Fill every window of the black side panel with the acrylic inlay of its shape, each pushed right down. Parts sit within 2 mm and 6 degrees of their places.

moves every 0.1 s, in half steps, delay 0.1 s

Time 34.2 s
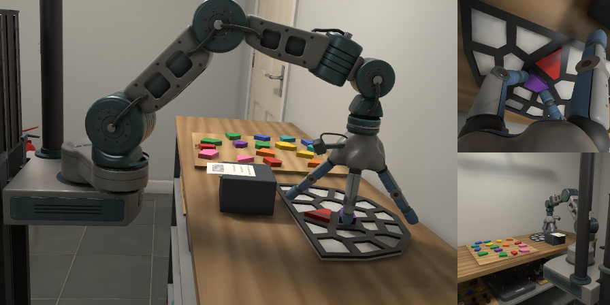C515 R568581459500600501532500595038t500473658i617500644m500530657r383500645e498498464

hold
R500502500
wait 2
Rt500501500m500497499
Rt500499500m500499500
Rt500498500m500502500
Rt500497500m500503500
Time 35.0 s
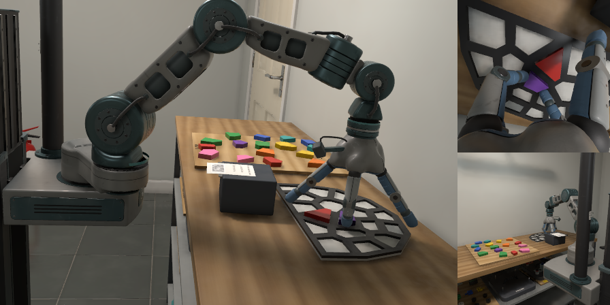C515 R568582459500600500532500595039t500473658i617500644m500531658r383500645e499498464

hold
hold
R500494500
R500482500t500499500
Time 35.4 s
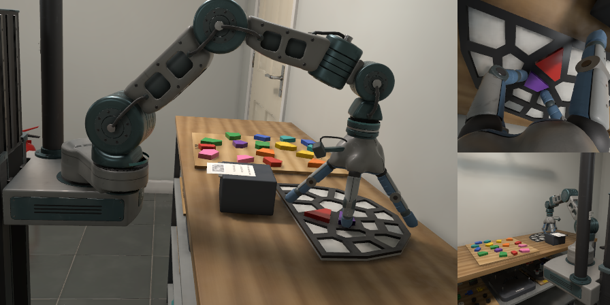C515 R568581459500600500532500595044t500470657i617500644m500533658r383500645e498498464

R502476513t500498500i502500498m500499500r497500498
R508484536i505500496r495500496
R511494546i505500495r495500495
R510502535i504500496r496500496
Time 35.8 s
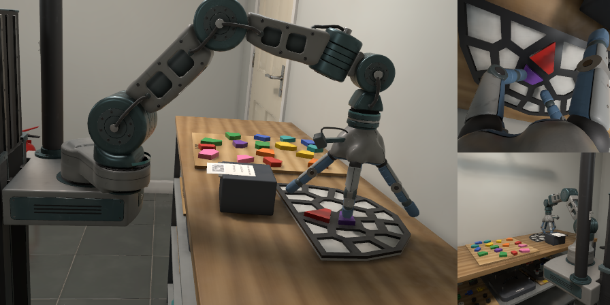C515 R570578465500600500532500595045t500469657i621500641m500532658r379500641e499497467

R506508518i503500497r497500497
R502514506
R500514503
hold
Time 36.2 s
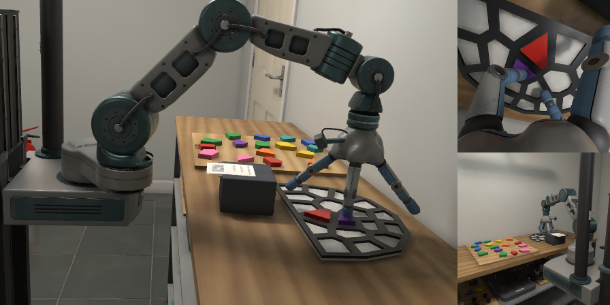C515 R570579467500600500532500595044t500469657i624500638m500532658r377500639e500498468

R500508500500500500500
Rt500499501
hold
R498492504t500500501m500497499
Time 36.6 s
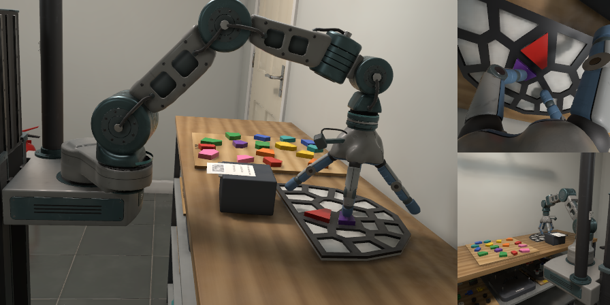C515 R570580467500600500532500595044t500469657i624500638m500532658r376500639e500498468

R497466510t500501500i496500503m500495499r502500502
R493446532500502500500t500503499i494500505r503500503
R486444566m500496499r504500504
R479460598500502500500t500501500i503500498m500499500r498500498
